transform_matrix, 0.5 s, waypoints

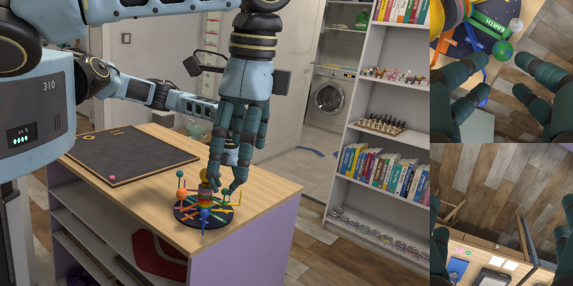R 563 -93 1218, 0 0 -100, 0 100 0, 112, tips 19 -66 131, 19 66 131, -19 66 131, -19 -66 131. L 446 355 919, 0 0 -100, 100 6 0, 24, tips 19 20 131, 19 -20 131, -19 -20 131, -19 20 131. Base. Camera 648 -544 1400, -24 90 -35, 95 29 9
right matrix: -1.000 0.001 -0.002 0.563 0.001 1.000 -0.002 -0.093 0.002 -0.002 -1.000 1.218; gripper: 0.112; thumb: 0.019 -0.066 0.131; index: 0.019 0.066 0.131; middle: -0.019 0.066 0.131; ring: -0.019 -0.066 0.131
left matrix: -0.063 0.998 0.001 0.446 0.998 0.063 -0.001 0.355 -0.001 0.001 -1.000 0.919; gripper: 0.024; thumb: 0.019 0.020 0.131; index: 0.019 -0.020 0.131; middle: -0.019 -0.020 0.131; ring: -0.019 0.020 0.131
base: 0.000 0.000 0.000

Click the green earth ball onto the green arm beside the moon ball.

right matrix: -1.000 0.001 -0.003 0.563 0.001 1.000 -0.001 -0.093 0.003 -0.002 -1.000 1.218
left matrix: -0.062 0.998 0.001 0.446 0.998 0.062 -0.001 0.355 -0.001 0.001 -1.000 0.902; thumb: 0.019 0.020 0.132
